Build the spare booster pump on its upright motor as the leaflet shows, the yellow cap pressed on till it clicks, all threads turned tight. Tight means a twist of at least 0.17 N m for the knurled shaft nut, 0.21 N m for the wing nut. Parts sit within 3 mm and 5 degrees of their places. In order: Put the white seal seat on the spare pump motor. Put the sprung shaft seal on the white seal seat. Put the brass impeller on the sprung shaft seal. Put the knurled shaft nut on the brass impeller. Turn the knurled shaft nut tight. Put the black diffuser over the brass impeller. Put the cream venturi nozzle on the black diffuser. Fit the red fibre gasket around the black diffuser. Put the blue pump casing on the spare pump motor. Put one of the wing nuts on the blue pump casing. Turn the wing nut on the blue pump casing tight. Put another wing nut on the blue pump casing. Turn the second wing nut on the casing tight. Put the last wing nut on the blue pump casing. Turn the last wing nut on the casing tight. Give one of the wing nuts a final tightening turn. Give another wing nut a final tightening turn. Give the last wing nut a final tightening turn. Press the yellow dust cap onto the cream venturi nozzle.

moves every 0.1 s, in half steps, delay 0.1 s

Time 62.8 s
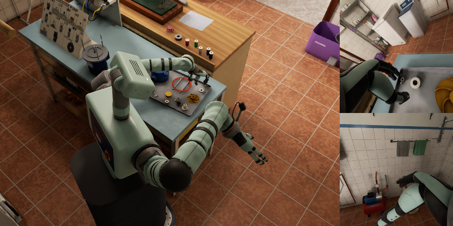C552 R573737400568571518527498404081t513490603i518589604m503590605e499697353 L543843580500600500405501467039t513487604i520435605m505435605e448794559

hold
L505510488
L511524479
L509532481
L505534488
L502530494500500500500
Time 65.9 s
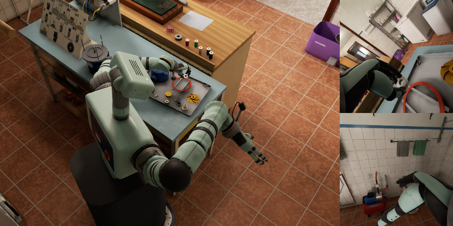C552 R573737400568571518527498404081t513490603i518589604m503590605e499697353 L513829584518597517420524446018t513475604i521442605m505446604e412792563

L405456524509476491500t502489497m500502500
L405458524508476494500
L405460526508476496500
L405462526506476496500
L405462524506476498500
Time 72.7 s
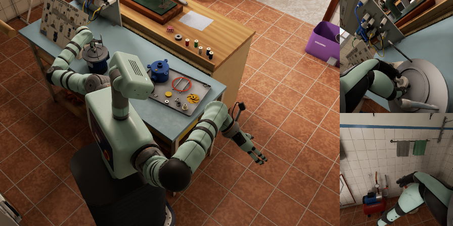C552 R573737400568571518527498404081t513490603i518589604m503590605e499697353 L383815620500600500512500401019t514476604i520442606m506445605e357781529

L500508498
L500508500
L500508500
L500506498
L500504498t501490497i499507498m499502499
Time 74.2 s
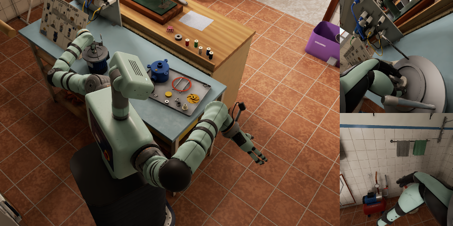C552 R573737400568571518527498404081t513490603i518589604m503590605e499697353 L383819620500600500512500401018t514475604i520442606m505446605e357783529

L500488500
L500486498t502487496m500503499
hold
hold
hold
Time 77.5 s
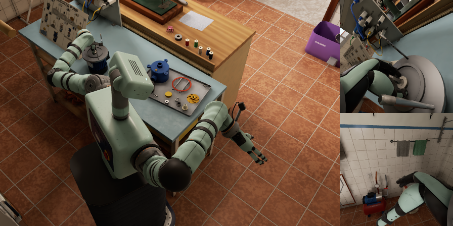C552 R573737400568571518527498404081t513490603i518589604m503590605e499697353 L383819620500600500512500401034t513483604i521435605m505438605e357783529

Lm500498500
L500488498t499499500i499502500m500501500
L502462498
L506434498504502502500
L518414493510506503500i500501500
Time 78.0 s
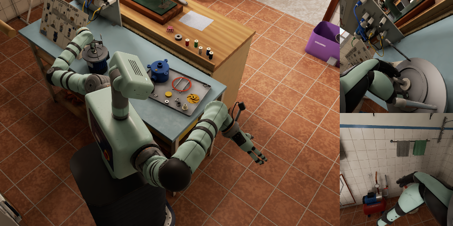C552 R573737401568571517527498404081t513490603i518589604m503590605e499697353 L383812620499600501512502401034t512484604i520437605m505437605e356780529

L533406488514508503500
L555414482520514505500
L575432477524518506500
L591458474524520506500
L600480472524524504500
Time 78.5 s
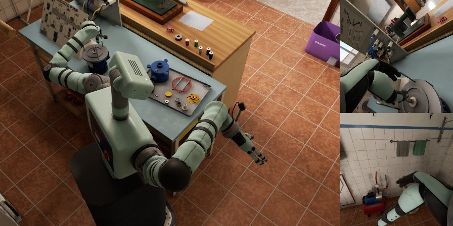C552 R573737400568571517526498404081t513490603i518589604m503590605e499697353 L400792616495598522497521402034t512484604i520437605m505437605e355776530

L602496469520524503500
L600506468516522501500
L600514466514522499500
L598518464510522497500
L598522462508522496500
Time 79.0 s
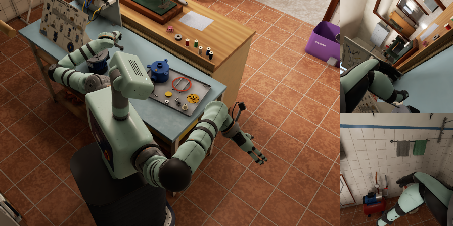C552 R573737400568571517527498404081t513490603i518589604m503590605e499697353 L429795608500593537477536410034t512484604i520437605m505437605e360780535

L596524464506522496500
L596526468502522496500
L596528472498520496500
L594530472496520496500
L592532466496520496500
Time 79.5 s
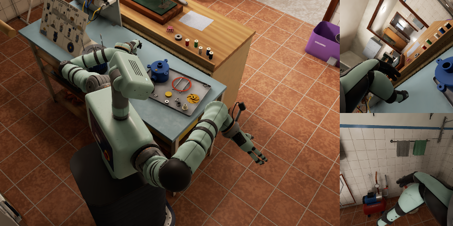C552 R573737400568571518527498404081t513490603i518589604m503590605e499697353 L456803600510592538461539417034t512484604i520437605m505437605e371784545

L590532458494518496500
L587532452492518499500
L583532447490518499500
L578534441490518501500
L572536435488520503500
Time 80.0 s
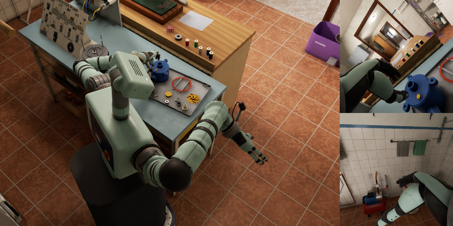C552 R573737400568571517527498404081t513490603i518589604m503590605e499697353 L480813586516594529448534422034t512484604i520437605m505437605e387790554

L566538430486520503500
L561542426486518505500
L557544422485518509500
L551546421485518511500
L549548423485518513500e560532496
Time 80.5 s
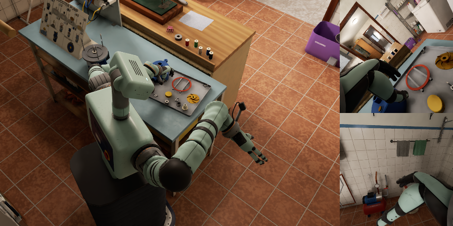C552 R573737400568571517527498404081t513490603i518589604m503590605e499697353 L497826566513598514433520429034t512484604i520437605m505437605e403802555

L552552429483518515500
L548552441483518517500
L536548460487514515500
L521538477491508511500
L507518490
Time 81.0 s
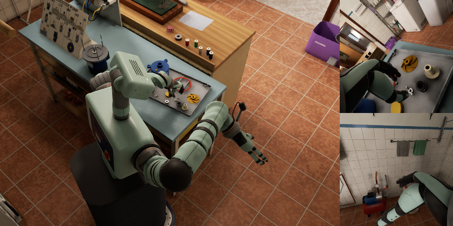C552 R573737400568571518527498404081t513490603i518589604m503590605e499697353 L508840552500600501422501437034t512484604i520437605m505437605e418808553

hold
hold
hold
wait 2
L498498500
L496498500
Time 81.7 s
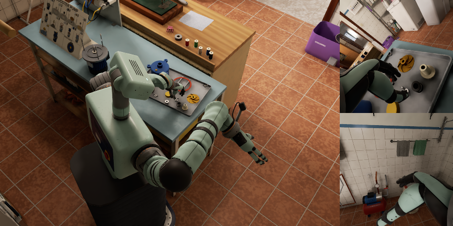C552 R573737400568571518527498404081t513490603i518589604m503590605e499697353 L509841552500600500422500437034t512484604i520437605m505437605e418809553

hold
hold
L505512490
L509528481
L507534484
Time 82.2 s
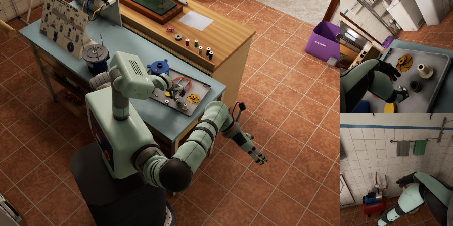C552 R573737400568571518527498404081t513490603i518589604m503590605e499697353 L510844550500600500422500437034t512484604i520437605m505437605e419811551

L503536488
L500532494
L498524498
L498512498
hold
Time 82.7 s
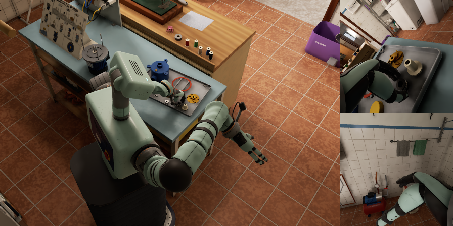C552 R573737400568571518527498404081t513490603i518589604m503590605e499697353 L510852548500600500422500437034t512484604i520437605m505437605e418813548

hold
Lt500498500i500502500m501502500
Lt500496500i500504500m501504500
hold
L498498500t500496500i500504500m500504500
Lt500497500i500504500m500504500
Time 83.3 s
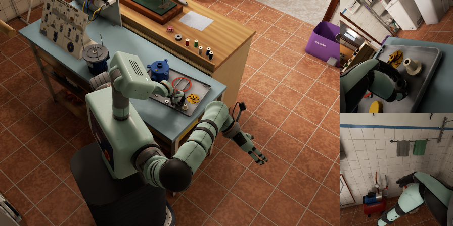C552 R573737400568571518527498404081t513490603i518589604m503590605e499697353 L510852548500600500422500437026t513480604i520441605m506442605e418813548

Lt500497500i500504500m500504500
Lt500496500i500504500m500504500
Li500504500m500504500
Lt500501500i500499500m500504500
Lm500504500
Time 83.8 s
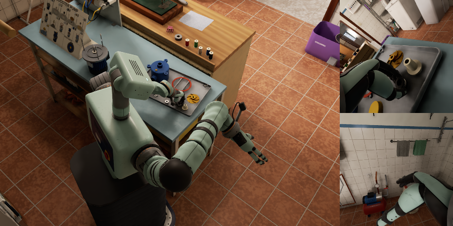C552 R573737400568571518527498404081t513490603i518589604m503590605e499697353 L510852548500600500422500437019t512478605i520445605m506448605e418813548

Lm500504500
Lt501495499i500502500m499500500
Lt501490498i500505499m499500499
Lt500492498i500504499
Lt500494499m500502499
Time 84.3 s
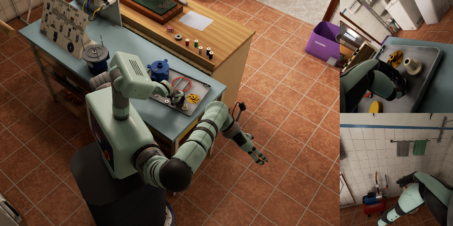C552 R573737400568571518527498404081t513490603i518589604m503590605e499697353 L510853548500600500422500437017t513476604i520445605m505448605e418813548

Li499504499m500503499
Lt501493499i499505499
Lm500503499
Lt501492498i499505499m500503499
L498494500t501491498i499506499m500504499
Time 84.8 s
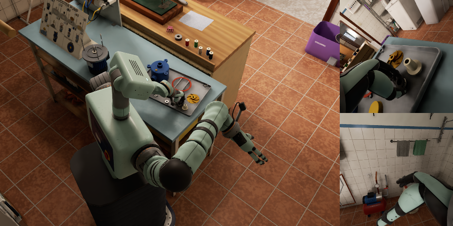C552 R573737400568571518527498404081t513490603i518589604m503590605e499697353 L510852548500600500422500437016t512476604i520445605m505449605e418813548

L494476502502498498500
L486456505504496496500
L463444516505492490500
L442438532509486485500t501490497i499507498m500504498e435472514
L435438546513482485500t501488497e429466515
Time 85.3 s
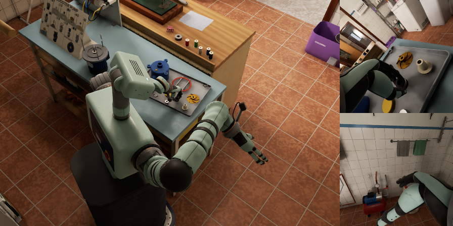C552 R573737400568571518527498404081t513490603i518589604m503590605e499697353 L503841553507600505427509432016t512476604i520446606m505450605e410809551

L435438556513480485500e431462512
L436442560513480489500
L434444560513480491500
L430446561512480493500
L425448557512480495500
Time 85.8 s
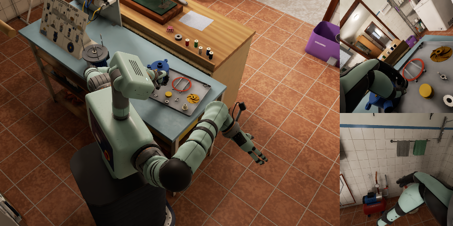C552 R573737400568571518527498404081t513490603i518589604m503590605e499697353 L485825569516597519442524422015t512476604i520446606m505449605e390797552

L421450553512480495500
L419452549512480497500
L417452543510478499500
L412452540508478501500e438458470
L410454536508478501500e439464462
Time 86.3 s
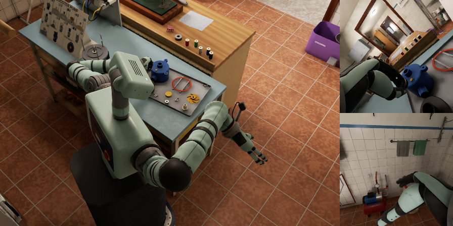C552 R573737400568571518527498404081t513490603i518589604m503590605e499697353 L462812583514594530458533415015t512476604i520446606m505449605e372785546

L410454532506478504500
L406454528504478504500
L405456526502478504500
L408458532500476504500
L410458542498476504500
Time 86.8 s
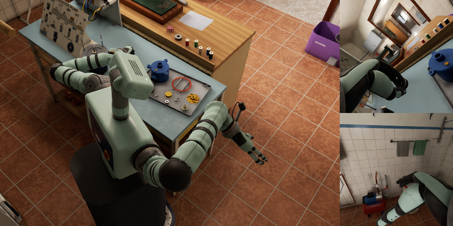C552 R573737400568571518527498404081t513490603i518589604m503590605e499697353 L437800591505594534475534409015t512476604i520446606m505449605e358780533

L411460548494476504500
L411464552492476503500
L411466554490476501500
L411470554488476501500t502489497i499508498
L409474554486476499500
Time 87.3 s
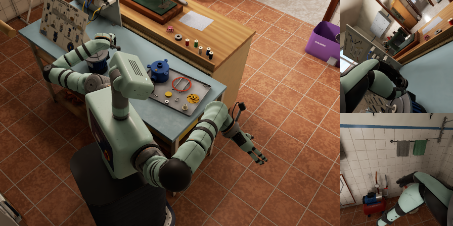C552 R573737400568571518527498404081t513490603i518589604m503590605e499697353 L412791605498597525495525403015t512476604i520446606m505449605e354775529

L409480554484476499500
L409492554482478497500
L411508554480478495500
L421534547480480495500
L436554538482484495500
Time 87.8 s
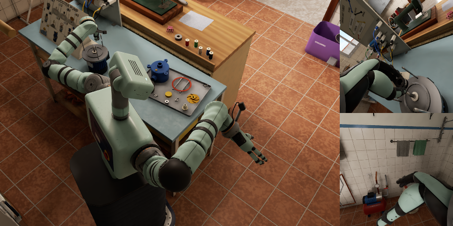C552 R573737400568571518527498404081t513490603i518589604m503590605e499697353 L388793619499600506516506401015t512476604i521446606m505449605e355770532

L463560522488490497500
L486552507
L496528498500498502500
L500506496
hold
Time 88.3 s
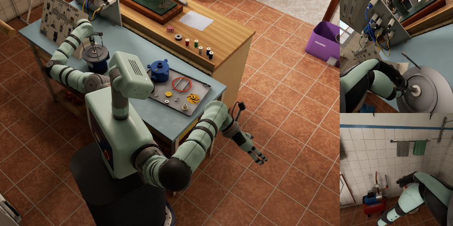C552 R573737400568571518527498404081t513490603i518589604m503590605e499697353 L383805622500600500520500402015t512476604i521446606m505449605e357774533

hold
hold
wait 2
Lt503489497i498508497
hold
hold
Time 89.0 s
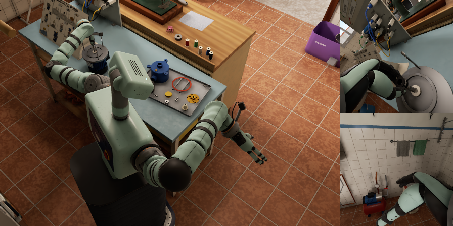C552 R573737400568571518527498404081t513490603i518589604m503590605e499697353 L383805622500600500521500402015t513476604i520446605m505450605e357774533

L500496496
L498498494
L497500492
L498500494
L500500498
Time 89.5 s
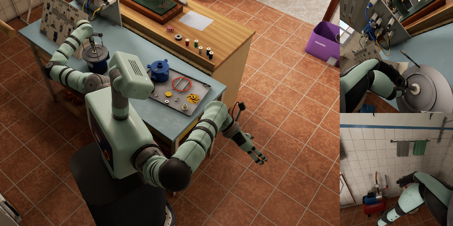C552 R573737400568571518527498404081t513490603i518589604m503590605e499697353 L383805621500600500520500402015t513476604i520446605m505450604e356774532

L502502498
L500502498
L500502498
L500502498
L500504498t501488496m500503499
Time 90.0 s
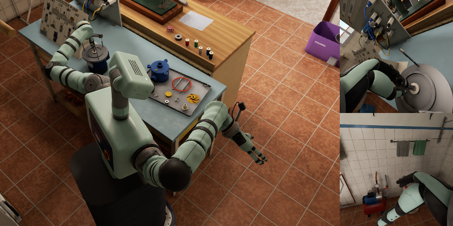C552 R573737400568571518527498404081t513490603i518589604m503590605e499697353 L383807621500600500520500402015t513476604i520446605m505450604e356775532

L502508498
L502508498
L500506498
L500506498
L500508498
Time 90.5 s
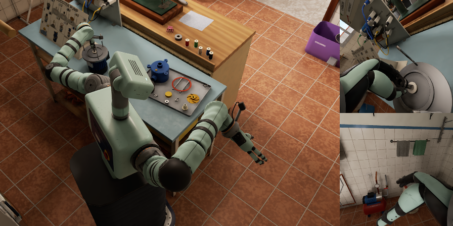C552 R573737400568571518527498404081t513490603i518589604m503590605e499697353 L383810621500600500521500402015t512476604i520446605m505450605e356777531

L500508498
L500492498
hold
hold
Lt501489497
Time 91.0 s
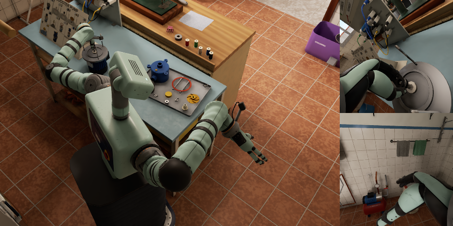C552 R573737400568571518527498404081t513490603i518589604m503590605e499697353 L383810621500600500521500402015t512476604i520446605m505450605e356777531

hold
hold
L500490498
L500486498
hold
L500494498
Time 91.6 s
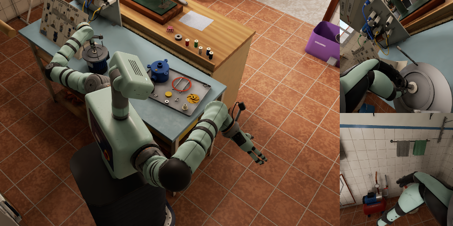C552 R573737400568571518527498404081t513490603i518589604m503590605e499697353 L383809621500600500521500402015t512476604i520446605m505450605e356776531

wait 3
L502496498
L504498498
L502500498
L500502498
L500504498
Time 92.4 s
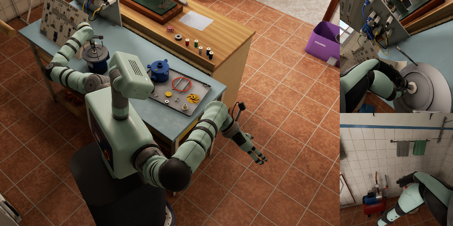C552 R573737400568571518527498404081t513490603i518589604m503590605e499697353 L383810621500600500521500402015t512476604i520446605m505450605e356776531

L502506498
L502508498
L500508498
L500506498
L500506498
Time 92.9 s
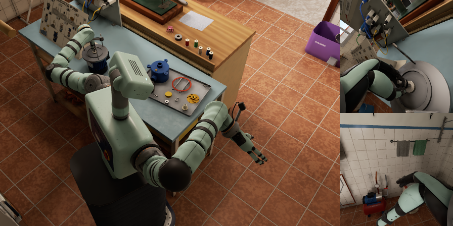C552 R573737400568571518527498404081t513490603i518589604m503590605e499697353 L383812621500600500521500402015t512476604i520446605m505450605e357778531

L500508498
L500508498
L500508498
L500508500
L500508500
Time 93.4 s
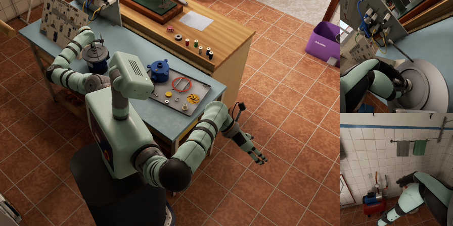C552 R573737400568571518527498404081t513490603i518589604m503590605e499697353 L383816621500600500521500402016t512476604i520446605m505450605e357779531

L500508498
L500506498
L500502500
L500500498
L500500498
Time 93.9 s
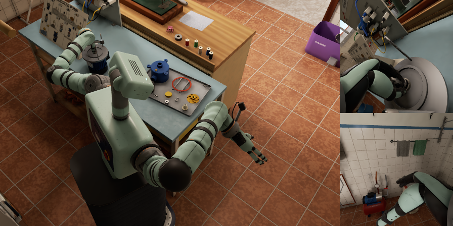C552 R573737400568571518527498404081t513490603i518589604m503590605e499697353 L383817621500600500521500402015t512476604i520446605m505450605e357780530

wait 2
Lt501494499i499504499m500501500
L500498500t500499500i500501500m500501500
L500496500t500501500i500499500m500499500
Lt500501500i500498500m500498500
L500498498t500502500i500497500m500497500
Lt500502500i500497500m500497500
Lt501507500i500494500m500490500
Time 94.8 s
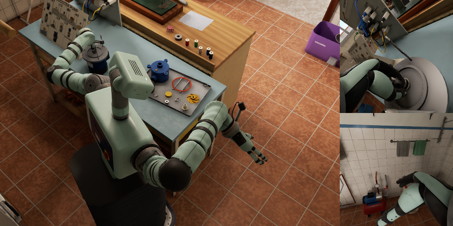C552 R573737400568571518527498404081t513490603i518589604m503590605e499697353 L383818621500600500521500402022t511479604i520443605m505447605e357780530

Lt501505500
Li500496500
Lm500497500
L500488498
L500462498
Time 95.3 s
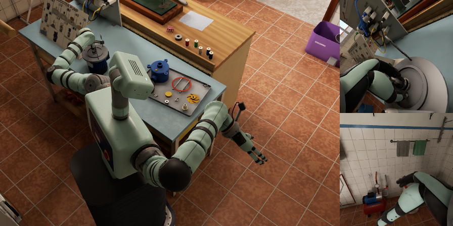C552 R573737400568571518527498404081t513490603i518589604m503590605e499697353 L383817621500600500521500402034t512484604i520438605m505438605e357780530

L504436498
L512414493504502502500
L525404486510506503500
L550418475516514505500
L574436465522520507500
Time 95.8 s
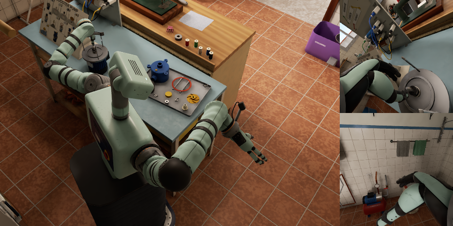C552 R573737400568571517526498404081t513490603i518589604m503590605e499697353 L389796618497600508515508401034t512484604i520438605m505437605e355772531

L588458460524522506500
L596476458522524505500
L598490458518528503500
L600500458516528501500
L600508458516526501500
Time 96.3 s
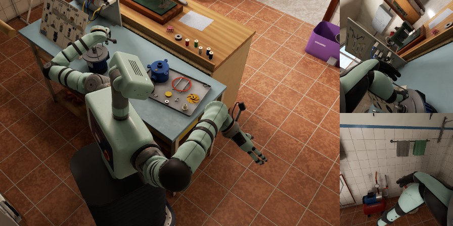C552 R573737400568571517527498404081t513490603i518589604m503590605e499697353 L415790608497596529491528405034t512484604i520438605m505437605e356774531

L598512458514528499500
L598514458512528497500
L598518458508528497500
L596520458506526498500
L594522460504526498500
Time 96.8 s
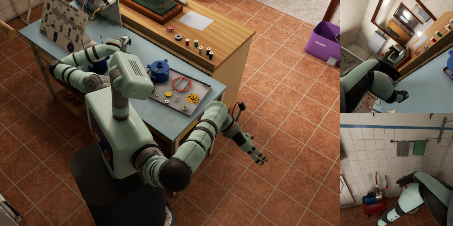C552 R573737400568571518527498404081t513490603i518589604m503590605e499697353 L442795598506592539468539413034t512484604i520438605m505437605e362777539

L594526460502528496500
L594528460500528496500
L594528460498528498500
L594530462496526498500e557488550
L594532462494526500500e561490550
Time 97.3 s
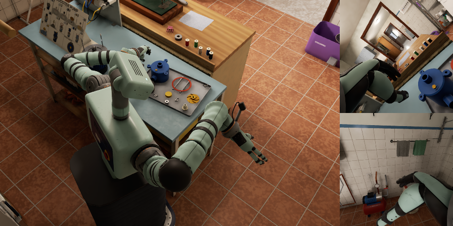C552 R573737400568571518527498404081t513490603i518589604m503590605e499697353 L469804588516592536449539424034t512484604i520438605m505437605e375776552

L592534462492528503500e567504544
L592534462490528503500
L590536464488526505500
L590538464488526505500
L590538464488526507500
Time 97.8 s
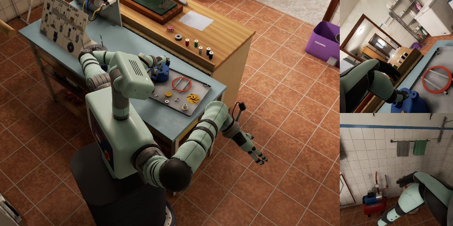C552 R573737400568571518527498404081t513490603i518589604m503590605e499697353 L494815578519595524430530436034t512484604i520438605m505437605e395783562

L590540464489524511500
L590544462487524511500
L590546464485526513500
L586550466487524515500
L582556467487522517500
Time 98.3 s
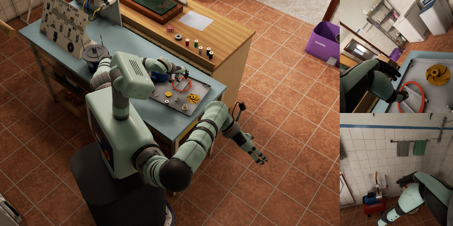C552 R573737400568571517527498404081t513490603i518589604m503590605e499697353 L519828568510599509414513450034t512484604i520438605m505437605e420793563

L572558471487520517500
L547552479489514513500
L523540488494508506500
L510522493498504502500
hold
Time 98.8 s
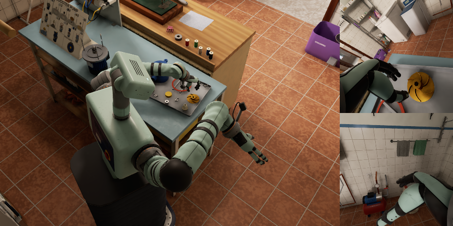C552 R573737400568571518527498404081t513490603i518589604m503590605e499697353 L530841564500600500408500460034t512484604i520438605m505437605e434798560

hold
hold
L503510488
L509524479
L507532482
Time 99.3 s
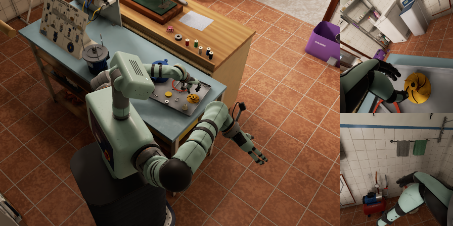C552 R573737400568571518527498404081t513490603i518589604m503590605e499697353 L531844562500600500408500460034t512484604i520438605m505437605e435800558

L503534488
L502530494
L500522496
L498510498
hold
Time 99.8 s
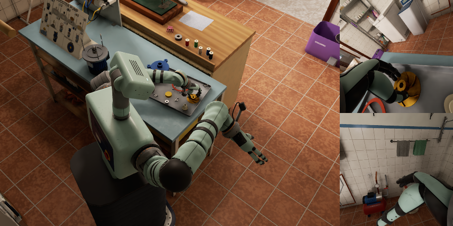C552 R573737400568571518527498404081t513490603i518589604m503590605e499697353 L532851560500600500408500460034t512484604i520437605m505437605e436803556

L498504500t501495500i500504500m500504500
hold
Li500505500m500504500
L498504500i500505500m500504500
Lt501495500i500505500m500504500
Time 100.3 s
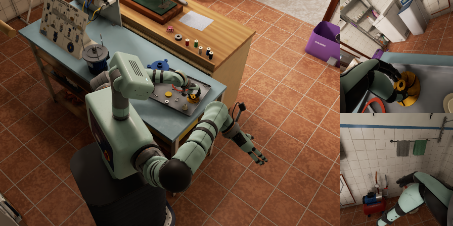C552 R573737400568571518527498404081t513490603i518589604m503590605e499697353 L532851560500600500408500460028t512483604i520442605m505442605e436803556

Li500505500m500504500
Lt501494500i500505500m500504500
Li500505500m500504500
Lt501493500i500505500m500504500
Lt501493500i500505500m500504501
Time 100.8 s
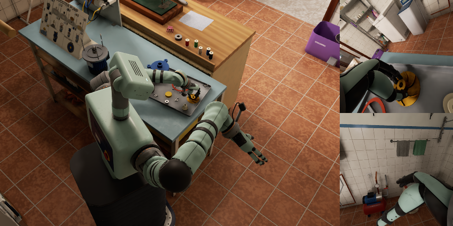C552 R573737400568571518527498404081t513490603i518589604m503590605e499697353 L532851560500600500408500460021t512482605i520449606m505448605e436803556

Lt501492499i500501499m500504500
Lt501491499i500500499m500505500
Lt501491499m500500499
Lt501493499i499502500m500502499
Lt501488497i499505499m500504498
Lt502484496i499507498m499508497
Lt502483496i499507498
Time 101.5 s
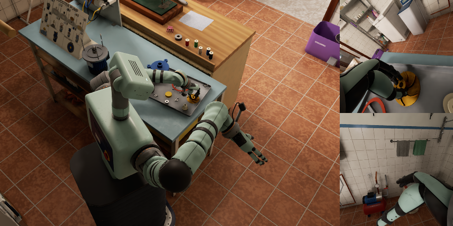C552 R573737400568571518527498404081t513490603i518589604m503590605e499697353 L532851560500600500408500460015t512478605i520450605m505452605e436803556

Lt502483496i499507498
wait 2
L498502500t501487497i499505498m500505498
Lt500496499i500502499m500502499
Lt500501500i500499500m500499500
L498500500t500501500
Lt500502500i500498500m500498500
Lt500503500i500497500m500497500
Lt500506500i500493500m500492500
